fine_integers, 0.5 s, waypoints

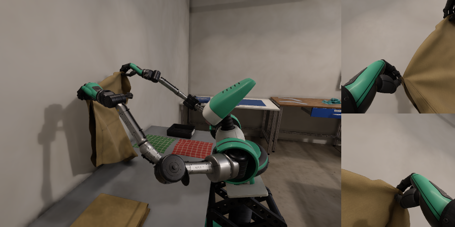R 746 -150 620, 92 6 -40, 40 2 92, 0, tips 14 44 122, 19 59 126, 5 59 126, -13 52 121, -28 53 109. L 744 205 530, 78 -32 -54, -49 22 -84, 0, tips 15 -50 120, 20 -61 126, 4 -49 123, -12 -50 122, -27 -52 109. Base. Camera 208 884 681, 20 -94 -29, -98 -20 -1
74630,-14997,61985,14692,15578,10287,3,1388,4422,12191,1946,5921,12561,452,5929,12636,-1260,5195,12135,-2777,5343,10907,74388,20499,52987,-12933,19725,-10714,0,1461,-4991,12037,1991,-6143,12631,403,-4852,12264,-1232,-4990,12173,-2748,-5179,10904,0,0,0

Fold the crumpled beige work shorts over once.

77325,-15018,60689,14596,15374,10397,0,1878,6926,10808,1964,3952,11743,481,4727,12036,-1257,5173,12129,-2770,5339,10908,77087,20456,51703,-13154,19025,-10890,0,1867,-7102,10842,1981,-3970,11787,479,-4529,12096,-1233,-4984,12174,-2743,-5175,10905,5,3,0
